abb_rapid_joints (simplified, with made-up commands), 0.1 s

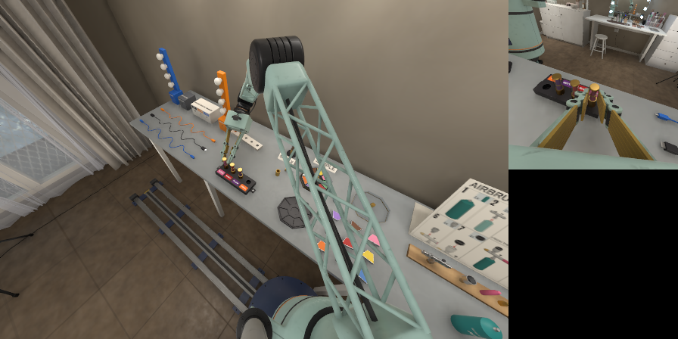R joints -42 68 66 30 94 26, 495 635 79, -81 -6 -58, -8 100 0, 23. Torso joints 146. Base. Camera 46 243 767, 53 27 -81, 45 -89 0
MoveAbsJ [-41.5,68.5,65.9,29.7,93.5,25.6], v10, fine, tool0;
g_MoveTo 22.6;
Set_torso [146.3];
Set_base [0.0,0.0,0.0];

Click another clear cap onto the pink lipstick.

MoveAbsJ [-41.5,69.0,65.4,29.8,93.7,25.6], v20, fine, tool0;
g_MoveTo 0.5;
Set_base [0.1,0.2,0.0];
